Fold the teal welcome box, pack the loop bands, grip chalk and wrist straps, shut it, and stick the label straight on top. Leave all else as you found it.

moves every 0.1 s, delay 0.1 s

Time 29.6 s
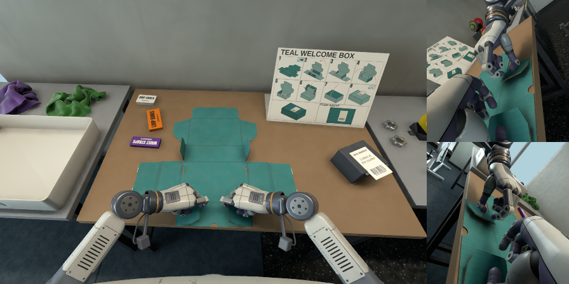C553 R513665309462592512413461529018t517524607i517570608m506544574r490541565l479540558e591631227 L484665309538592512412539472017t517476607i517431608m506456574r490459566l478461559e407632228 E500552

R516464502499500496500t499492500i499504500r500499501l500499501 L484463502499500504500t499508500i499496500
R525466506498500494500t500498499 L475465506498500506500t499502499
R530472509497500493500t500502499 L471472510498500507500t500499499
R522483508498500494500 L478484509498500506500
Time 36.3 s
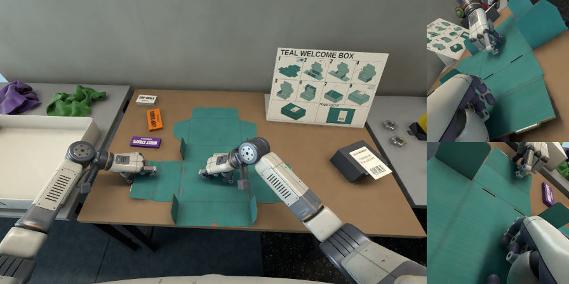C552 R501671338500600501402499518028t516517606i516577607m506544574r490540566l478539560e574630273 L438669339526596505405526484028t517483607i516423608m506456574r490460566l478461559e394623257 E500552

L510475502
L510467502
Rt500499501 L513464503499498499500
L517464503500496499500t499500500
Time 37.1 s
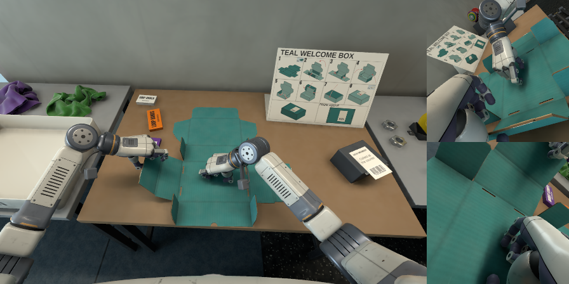C552 R501671338500600501402500518028t516517607i516577607m506544574r490540566l478539560e574630273 L453643340528596507407529476029t516483607i516423608m506456574r490460566l478461559e392622258 E500552

Rt499499500 L544486503501494497500e521512506
L550493503501495497500
L548498503500497497500
L538500502500498498500
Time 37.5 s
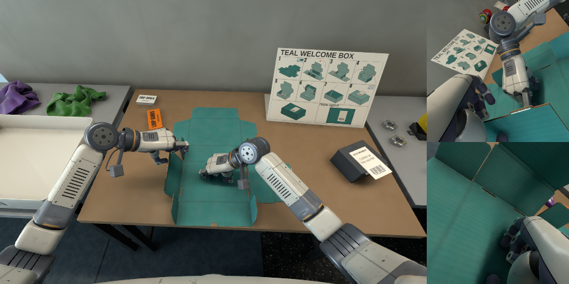C552 R501671338500600501402499518028t516517606i516576607m506544574r490540566l478539560e574630273 L468637340530595511410532471029t515484607i516423608m506456575r490460566l478461559e400625261 E500552

L514501499t501498499i500502499m500501499
L485500493500502501500t501496500i501505499m500501497r500500498l501500499
L464501486499506502500m500500497r500500497l501500497
L455503480498508503500t501500500i500499500m500500501r500500501l500500501
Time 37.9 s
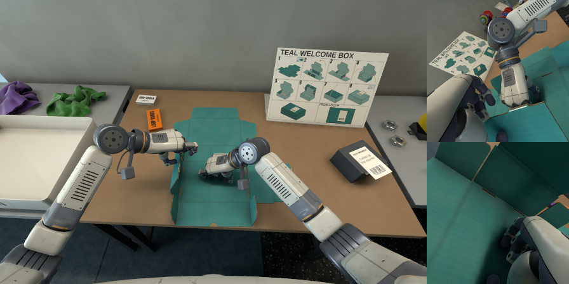C552 R501671338499600501402499518028t516517606i516576607m506544574r490540566l478539560e574630273 L473636338531595511410532471025t516481606i517427607m506457573r490460565l479461559e402627262 E500552

Ri498506503 L457506474498509505500
L462510468498510506500l500500502e473487475
L471511463498510508500e477488474
L479510459497509509500
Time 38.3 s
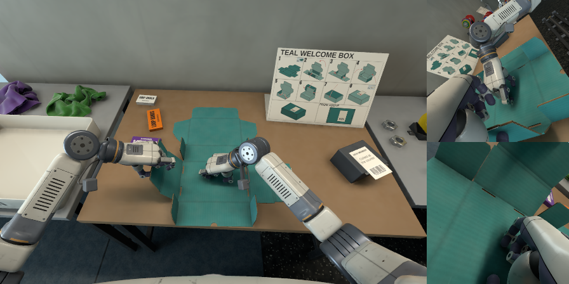C552 R501671338499600501402499518028t516517606i516576607m506544574r490540566l478539560e574630273 L457639325525597505405526482026t517482606i517425607m506456574r490460566l478461560e390621253 E500552

L488508461498509510500t500499500i500501500r500500499
L496508469500508509500t500496499i500504499m500500498r500500498l500500498
L505511478506506509500t500492498i501508498m500500497r500500497l501500497
Rt500498501i499507503 L516514484513505509500t500498500i500502500m500500501r500500501l501500500
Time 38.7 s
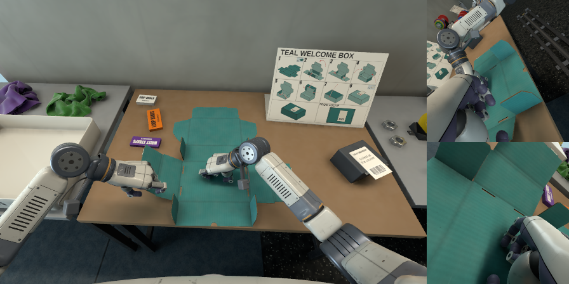C552 R501671338499600501402499518028t516517606i516576607m506544574r490540566l478539560e574630273 L453642310513599503401513493023t517480606i517427606m506456573r490460565l479461559e383616244 E500552

L528518487521504509500t500495500i500504500m500500499r500500499l500499500
Ri498507502 L539521489528503508500t500502501i500500501m500500502r500500502l500500502e521518469
L536517492526502506500t500501501i500498501
L520508497515501503500
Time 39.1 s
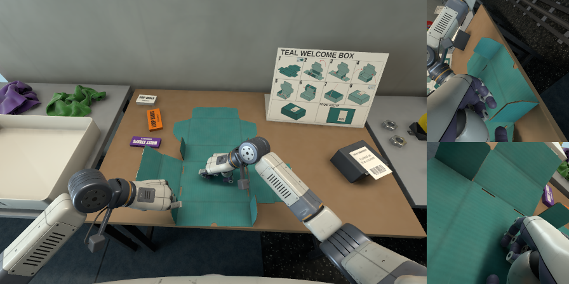C552 R501671338499600501402499518029t516517607i516577608m506544574r490540566l478539560e574630273 L462648306502596528400503500017t517475606i517431606m506456573r490460565l479461558e386620235 E500552

L505503502
hold
hold
hold
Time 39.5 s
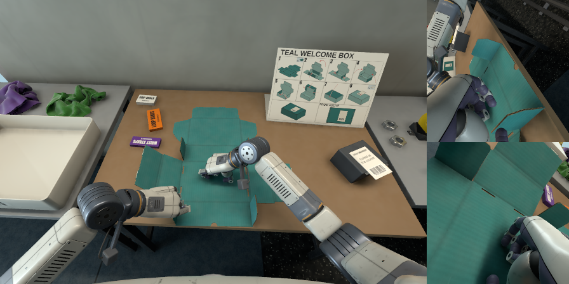C552 R501671338500600501402499518030t516516607i516578607m506544574r490540566l478539560e574630273 L467650305500591541400500501020t517477607i517428607m506457574r490460566l479461560e390622231 E500552

Rt499499500i499505502
Ri499504502 L499501503
L498502504
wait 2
Ri499503503
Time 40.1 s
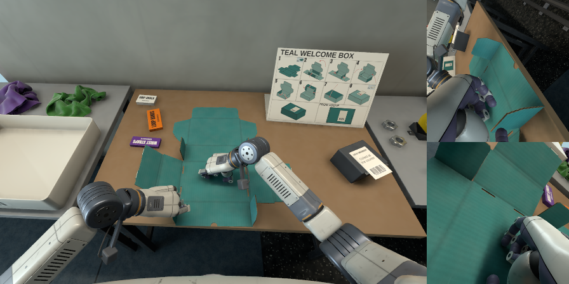C552 R501671338499600501402499518029t516517607i516578607m506544574r490540566l478539560e574630273 L467650306500591541400500501020t517477607i517428607m506457574r490460566l479461560e390622231 E500552

hold
L500502502t501499499i500501500
L502510502t500497499i500503499m500500499r500500499l500500499
Rt499500500i499503502 L503519501t501495500i500504500m500499500r499500500l500499500
L503520501i500504501m500500501l500500501
L502516501t500499500i500502500m500501500l501500500
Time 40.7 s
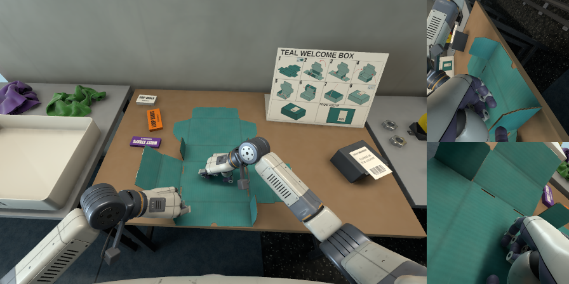C552 R501671338499600501402499518030t516516607i516578608m506544574r490540566l478539560e574630273 L468653306500591541400500501016t517475606i517431607m506456574r490460566l479461559e390623230 E500552

Ri499502502 L502509502t500499500i500502500m500501500l500501500
Lt500499499i501504499m500500499r500500499l500500499
Lt500499500i500501500m500499500r501500500l500499500
Lt500498499i500503499m500499499r500500499l500500499
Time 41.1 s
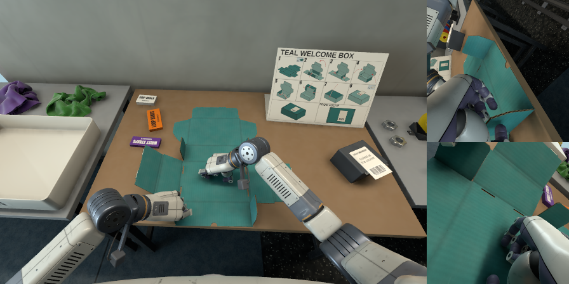C552 R501671338499600501402499518029t516516607i516578608m506544574r490540566l478539560e574630273 L468657305500591541400500501011t517472606i518435607m506457574r490460566l478461559e391623229 E500552

Ri499501502 Lt500498501i500502501m500500501r500500501l501500500
Lt500498499i500503499m500501500r500500499
Lt500499501i500501501m500500501r500500501
Lt500498499i500503499m500500499r500500499
Lt500497501i500502501m500499500r500500501
Rt498501501i499500502 Lt501497499i501503499r500500499
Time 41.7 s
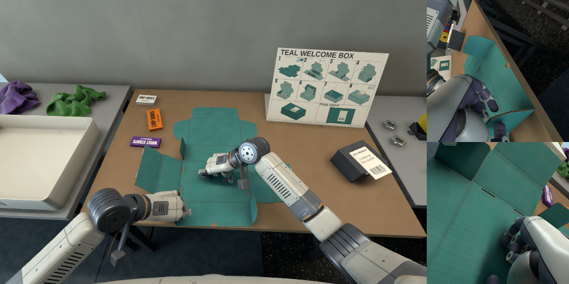C552 R501671338499600501402499518029t516516607i516578608m506544574r490540566l478539560e574630273 L468657306500591541400500501006t517469606i518438607m506457574r490460566l479461559e391623229 E500552

Lt500498501i500501501m500500501r500500501
Lt500498499i500503499m500500499r500500499
Rt499501500 Lt500498501i500503501m500500501r500500501
Lt500499499i500503499m499500500r500499500
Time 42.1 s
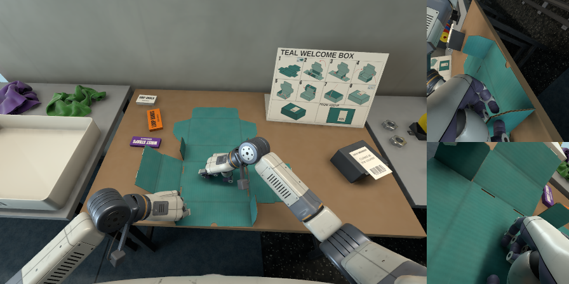C552 R501671338499600501402499519029t516517607i516578608m506544574r490540566l478539560e574630273 L468657306500591541400500501002t518466606i518441607m506456573r490460566l479461559e391623229 E500552

Lt501494497i501506497m500500498r500499498l500500498
Lt501494497i501506497m500500497r500500497
Lt501492496i501507496m500500497r500500497l501500497
Lt501493496m500500497r500500497
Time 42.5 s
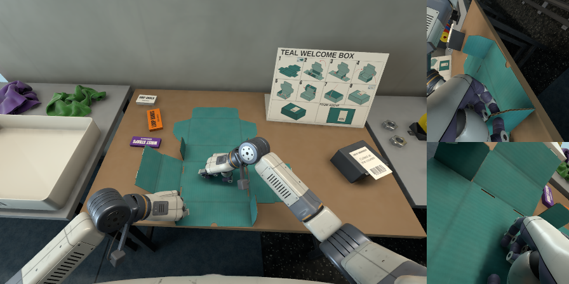C552 R500671338499600501402499518028t515518606i516577607m506544574r490540566l478539560e574630272 L468657306500591541400500501000t518462605i519447605m506456571r490460564l479461557e391623229 E500552

Lt501492496i501506497m500500497r500500497l501500498
Rt500499501 Lt500495498i500504499m500500497r500500497l500500498
Lt500498500i500502501m500500497r500500497l500500498
L499501503t500498499m500500497l500500498
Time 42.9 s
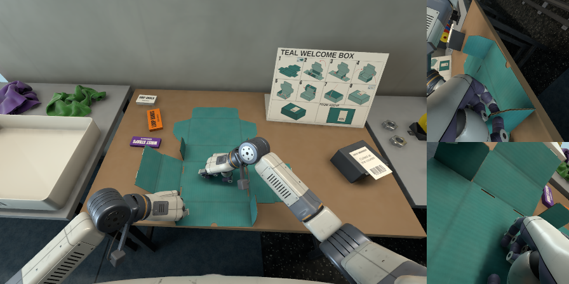C552 R500671338499600501402499518028t515518606i516577607m506544574r490540566l478539560e574630272 L469657305500591541400500501000t518461605i519447606m506456568r490460560l479461555e391623229 E500552

Ri499501502 L499497508497499500500t500496499i500503500m500500497r500499497l500499498
Rt499498501 L499493514494499500500m500500497l500499498
L499491521491500500500i501504498m500499498
L499493525490500500500t500495498i501505497r499499499l500499499e509507536
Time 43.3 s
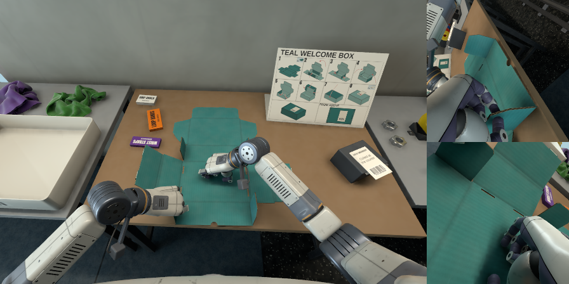C552 R500671338499600501402499518028t515518607i516577608m506544574r490540566l478539560e574630273 L468655308500593536400500500000t518461606i519446607m506456564r491459557l479460552e392624233 E500552

L499496529489500500500t500494497i501506496e512507539
L499499531488500500500t500493496i501507496r499499499l500499499e513505539
Rt499498501 L498502533488500501500t501492496i502508496r500498499
L499506533488500501500t501491495i502509495
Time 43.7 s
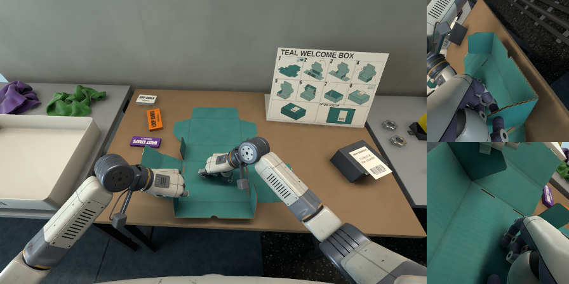C552 R500671338499600501402499519028t515517607i516577608m506544574r490540566l478539560e574631273 L468653318500598522400500501000t518461605i519447606m506455563r490458556l478459551e396626247 E500552

L499510531488500500500
Rt498498501i499502502 L499514529488500500500
L498516525489500500500
L499516521490500500500
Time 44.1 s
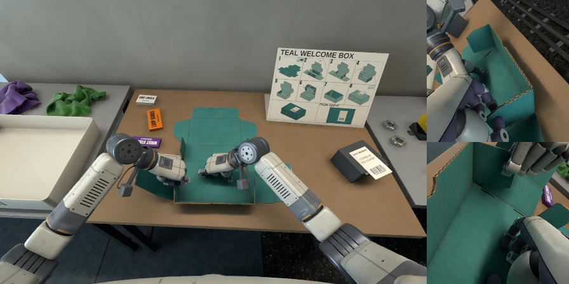C552 R500671338499600501402499519028t515517607i516576608m506544574r490540566l478539560e574630273 L468656328500600506400500501000t519461605i519447606m506455563r490457556l478458551e401626261 E500552

L500517518491500500500
L500516515492500501500
Ri499503501 L500512510495500501500
hold
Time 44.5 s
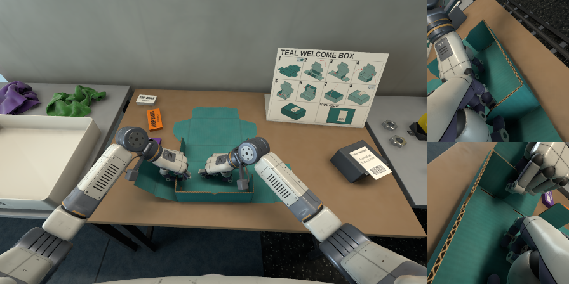C552 R500671338499600501402499519028t515517607i516577608m506544574r490540566l478539560e574630273 L468661333500600494400500501000t519461605i519447606m506455563r490457556l478458551e405625269 E500552

Rt498497501
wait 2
Ri499502502 L500502503
Rt498496501
Lt499491496i502509494
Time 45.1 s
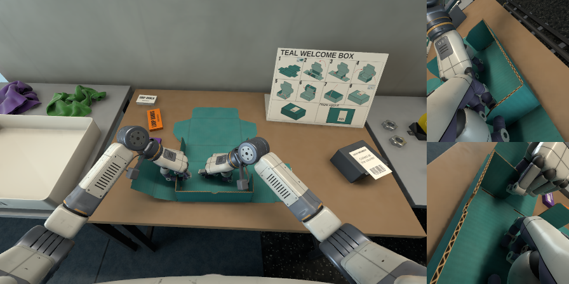C552 R500671338500600501402499519028t514518607i516577607m506544574r490540566l478539560e574630273 L468661333500600494400500501000t519461605i519447606m506455563r490457556l478458551e406625270 E500552

hold
Rt499496501 L500501502
hold
hold
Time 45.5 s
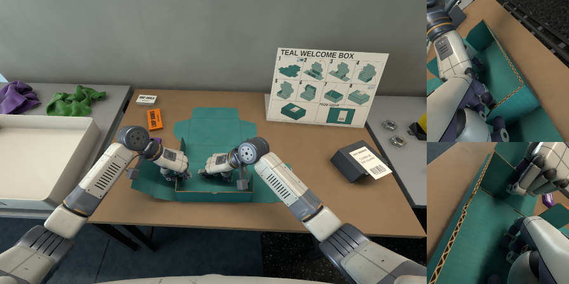C552 R500671338500600501402499519028t514517607i516577607m506544574r490540566l478539560e574630273 L468661333500600494400500501000t519461605i519447607m506455563r490457556l478458551e406625270 E500552

hold
L500501502
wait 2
Rt500496501
R503512500 Lt499493497i502508495
R503501500 Lt500497499i501503498
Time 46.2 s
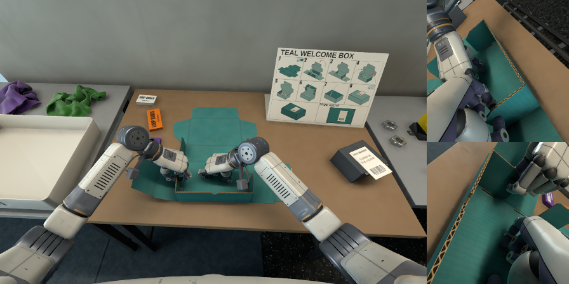C552 R500671338500600501402499519028t514517607i516577607m506544574r490540566l478539560e574630273 L468660333500600494400500501000t519461605i519447607m506455563r490457556l478458551e406625270 E500552

R503487500i499503502 Lt500501500i499499500
R503473500 Lt500503500i498497500
R503464501t501502499i500499499 Lt500501500i499499500
R515463505500500501500i501498498 L499503500t500502500i500498500
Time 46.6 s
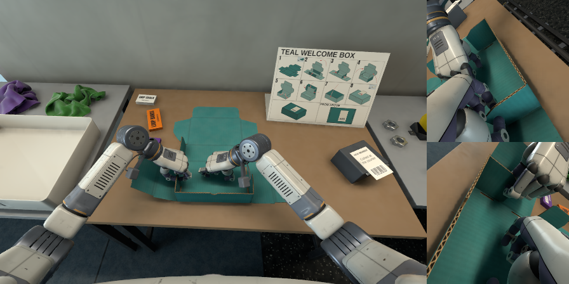C553 R501667337500600500402500518033t514514608i515579609m506544574r490540566l478539560e575629273 L468660332500600493400500500000t519462605i520446607m506455563r490457556l478458551e406625269 E500552

R530464511500500503500t501503499 L499505502t500504500i499495500m500500501
R548466516500500504500i500499499 L500494502t499511502i499490501m500502505r500500503l500501501
R557470517501499505500 L501478501t499505501i499495501m500501509r500502506l500502505
R559478513501499505500 L500465500t498508501i499492500m500500508r500501504l500501504
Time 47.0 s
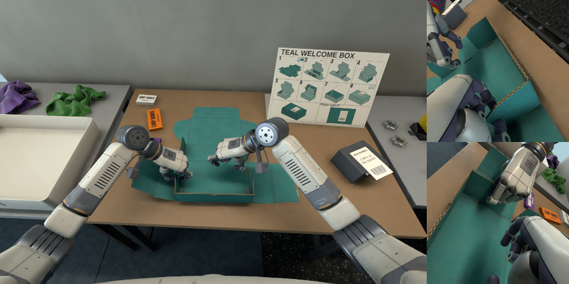C553 R512651341497600501402497518029t516517607i516577607m506544574r490540566l478539560e583625276 L468660333500600493400500501005t519468606i518440607m506456564r490457556l478459551e406625270 E500552

R555488506501500505500e529492487 L501464500t499504499i499495500m500500506r500502505l501501506
R550499501500500504500 L513476502500498500500t499507500i499492500r500501504
R547506498500500504500 L528493504501495500500t499504500m500500502r500502503l501501504
R547511497500500504500 L549504507503491500500t499505500i499494500r500500502l500500502
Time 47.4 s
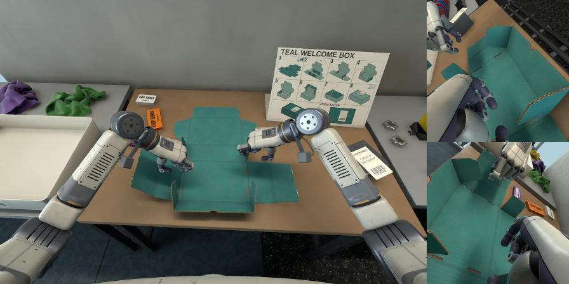C553 R534645344490599502402489518028t516517607i516577607m506544574r490540566l478539560e596621272 L469647333500600494400500500016t518476606i517431607m506457573r490459563l479461558e405623274 E500552

R547515495501500504500 L562507509505489500500t499504500i499496500m500500501r500500502
R546522493501500504500 L558509508504490500500t499505500i499495500
R545528491501500504500 L542512506503493500500
R544535489500500503500 L521519504502496500500
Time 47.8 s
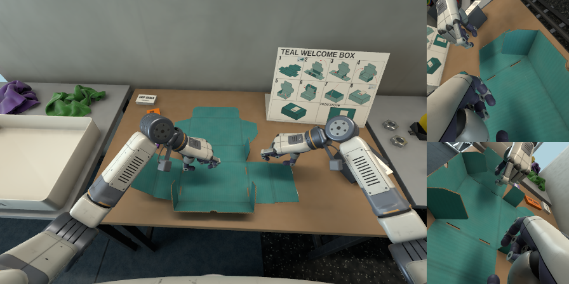C553 R552650342484599503403484517028t516517607i516577607m506544574r490540566l478539560e604619263 L490650336500600498401500487025t516481607i516425608m506457574r490460566l478461560e418626277 E500552

R542539487500500503500 L507527502e509507490
R528528491 L500536500
R513514495 L500541499
R502502500 L500530499
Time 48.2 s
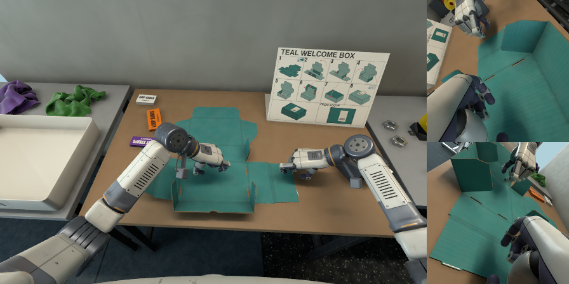C553 R567663338479598503404479517028t516517607i516577607m506544574r490540566l478539560e607619255 L496658338500600499401500483028t516483607i516423608m506457574r490460566l478461560e423629275 E500552

hold
hold
L500500500
hold
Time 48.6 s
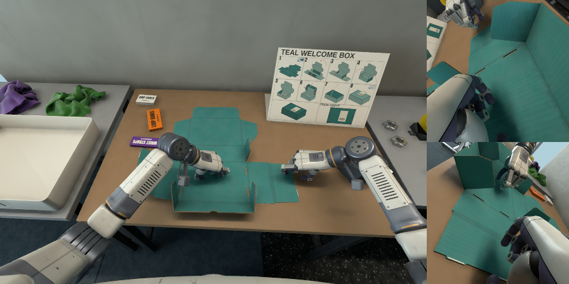C553 R569665338480598503404479517028t516517607i516577607m506544574r490540566l478539560e607619255 L496667337500600500401500483028t516483607i516423608m506457574r490460566l478461560e424630272 E500552

R499503500500500499500 L500503500
R498511499500501497500 L500509500
R496516498499501495500 L500515499
R496516498499501495500 L501517498
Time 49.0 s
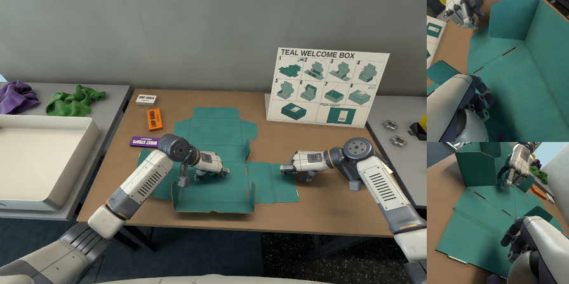C553 R568667338482598503403482518028t516517607i516577607m506544574r490540566l478539560e607619255 L496669337500600500401500484028t516483607i516423608m506457574r490460566l478461560e424630272 E500552

R495510499 L501514498
R494506500500500498500
R493504501
R492502502 L500513499499501500500
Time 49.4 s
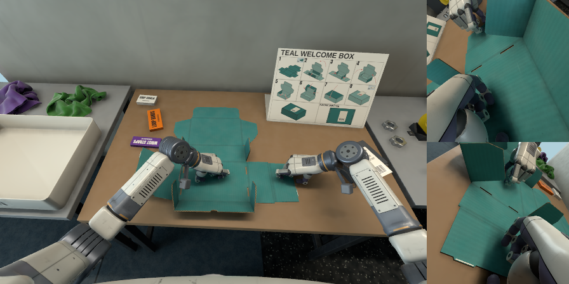C552 R566671338487599503403486519028t516517607i516577607m506544574r490540566l478539560e606621256 L497671338500600501401500483028t516483606i516423607m506457574r490460566l478461560e424631273 E500552

R493502502
R496502502t501500500
Li500501501
hold
Lt501501501i500500502
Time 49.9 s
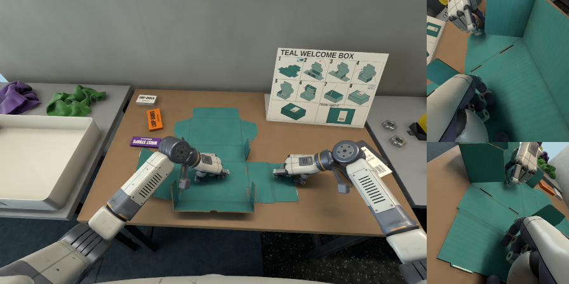C552 R564670338487599503403487518029t516516607i516577607m506544574r490540566l478539560e605621256 L496671338500600501401500484028t516483606i516423607m506457574r490460566l478461560e424631273 E500552

hold
R497501502 Li500500502
R496500502
R495495501t501502499
R495489501
R493481501500500502500 L500514498499500500500
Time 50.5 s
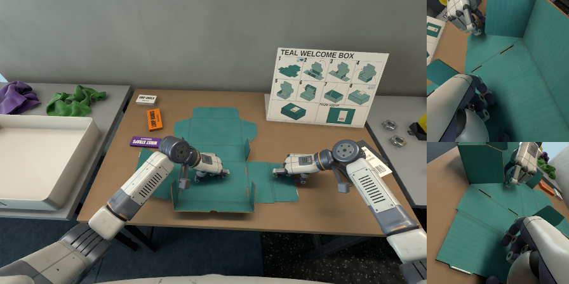C552 R564670338487599503403487518031t516515608i516577607m506544574r490540566l478539560e605621256 L496671338500600501401500484028t516484607i516424607m506457574r490460566l478461560e424631273 E500552

R490477502500500503500t501504498
R485476502 Lt500499500
R482477502500500503500
R478480501500500504500 Li499499502
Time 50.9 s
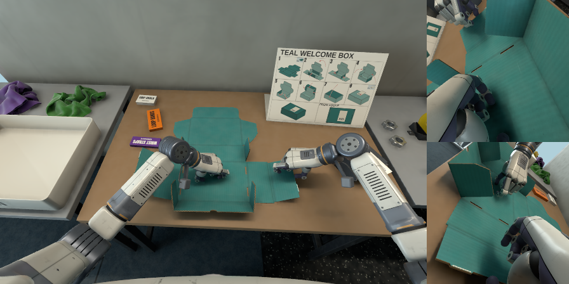C552 R562661338486599504403485518030t516515607i516577607m506544574r490540566l478539560e607620257 L496671338500600502401500483028t516484607i516424607m506457574r490460566l478461560e424631273 E500552

R478485501t501504498 Li499498502
R490494501499500504500t501504498
R507504501
R522518501500500503500
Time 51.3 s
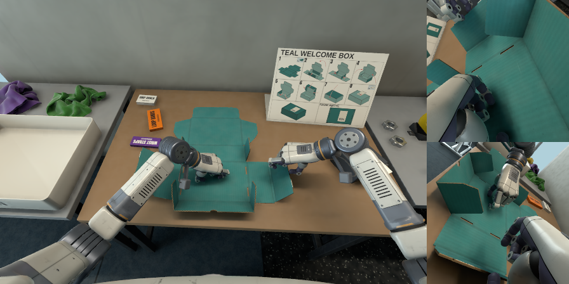C552 R557654338481598504404481518026t516520605i516577607m506544574r490540566l478539560e607620257 L497671338501600502401501483027t516483607i516423607m506457574r490460566l478461560e424631272 E500552

R528528502t500498500
R522534502500500502500t499497501 Lt501501500
R512533502500500503500t499497501
R501524502500500504500 Li499498502
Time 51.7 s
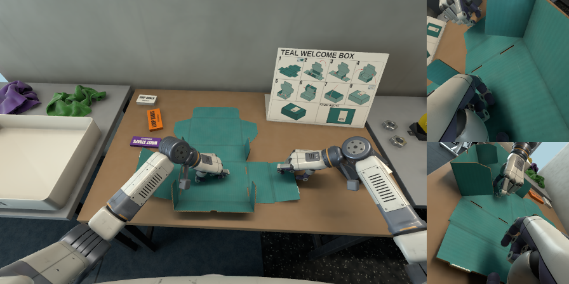C552 R565663338479598504404478518026t517519606i516577607m506544574r490540566l478539560e607620255 L496671338501600502401501483028t516483606i516423607m506457574r490460566l478461560e424631272 E500552

R494514502501500503500
R485506502
R479501502t500499500
R480491502
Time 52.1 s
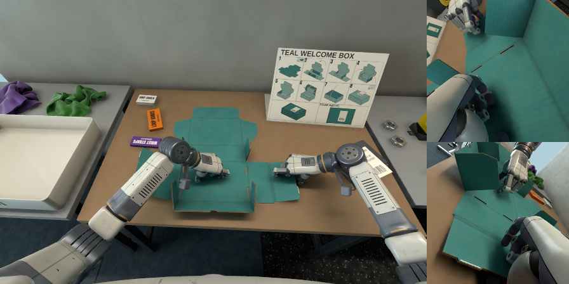C552 R561669338475597505405475518028t516518606i516577607m506544574r490540566l478539560e604622255 L497671338501600502401501484028t516483606i516424607m506457574r490460566l478461560e424631272 E500552

R487480502 Li499497502
R490470502500501501500 Lt501501501
R489465502e502498501
R485464503499503501500
